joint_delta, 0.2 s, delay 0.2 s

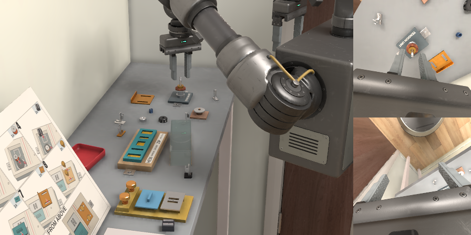R joints 164 26 -114 142 -40 49 -146, 273 -160 1051, 0 0 -100, 0 100 0, 110. L joints 122 -7 -115 77 -69 37 145, 534 -18 939, 0 0 -100, 49 87 0, 31. Torso joints 585. Base. Camera -437 1256 1562, 55 -71 -43, -79 -61 -1

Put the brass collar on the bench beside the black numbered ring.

L469506502517511462515500 B500500500
